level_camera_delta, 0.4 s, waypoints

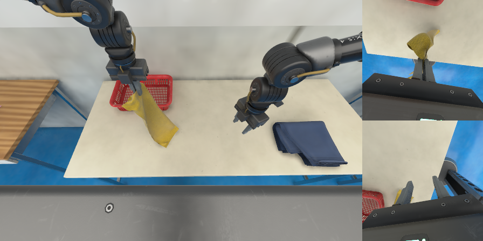R 249 496 286, 0 100 0, 41 0 -91, 50. L -159 371 357, 3 100 0, 100 -3 -7, 4. Base. Head 0 58. Camera 1598, 0 85 53, 100 0 0

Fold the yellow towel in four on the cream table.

R500500500 L501446506500498503496 B500500500
